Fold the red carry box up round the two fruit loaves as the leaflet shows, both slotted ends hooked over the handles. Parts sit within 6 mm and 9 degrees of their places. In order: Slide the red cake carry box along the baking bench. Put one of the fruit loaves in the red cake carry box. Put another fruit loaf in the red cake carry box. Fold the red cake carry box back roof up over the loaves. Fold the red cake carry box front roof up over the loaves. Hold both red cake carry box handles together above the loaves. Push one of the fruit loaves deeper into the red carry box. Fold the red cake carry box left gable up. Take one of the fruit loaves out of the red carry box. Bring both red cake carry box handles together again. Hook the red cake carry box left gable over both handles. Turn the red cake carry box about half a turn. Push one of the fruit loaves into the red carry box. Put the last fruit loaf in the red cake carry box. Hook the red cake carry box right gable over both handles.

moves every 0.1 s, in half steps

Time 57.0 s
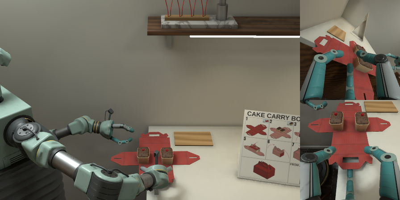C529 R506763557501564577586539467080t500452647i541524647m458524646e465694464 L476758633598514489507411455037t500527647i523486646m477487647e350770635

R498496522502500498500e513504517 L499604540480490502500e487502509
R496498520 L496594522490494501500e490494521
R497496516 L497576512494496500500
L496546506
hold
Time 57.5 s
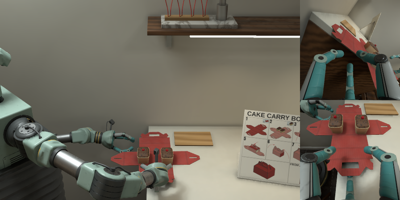C529 R507763562501563578586538467080t500452647i541524647m458524646e467694466 L476778640599513493511406469037t500527647i523486646m477487647e348770638

R496496502
L498498500
hold
hold
L508496499500498500500
L520496496500496500500
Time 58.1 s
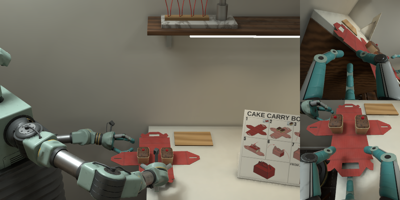C529 R507763562501563578586538467080t500452647i541524647m458524646e467694466 L476779640599514493511406469037t500527647i523486646m477487647e348769638

L540496495500496500500
L552496498502496500500
L556496500506498500500
L550498500514500499500
R497496508 L534496499528504498500
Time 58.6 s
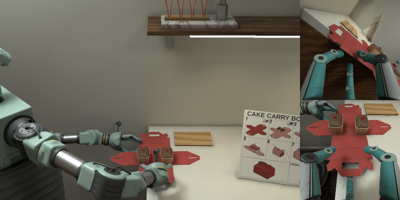C529 R507763562501563578586539467080t500452647i541524647m458524646e467694466 L487779640599514496511407466037t500527647i523486646m477487647e358766636

R497496514 L518496501540506499500
R496496520 L506496500552508498500
R498496520500498500500 L498496502558508498500
R498496520 L496492504562508497500
R498496522 L496488506562508497500
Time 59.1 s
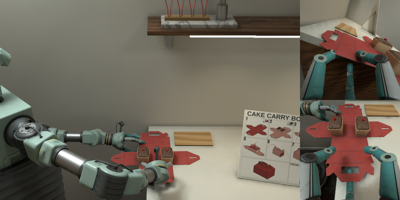C529 R507763565501563578586539468080t500452647i541524647m458524646e469694469 L489779640599514496508421439037t500527647i523486646m477487647e361763639

R498496522 L496486506564510497500
R498496522 L496484504566510497500
R498496522 L496484502568510497500
R498496522500498500500 L496484500568510497500t500498499i502502501
R498496520 L496486500560508499500i503502501
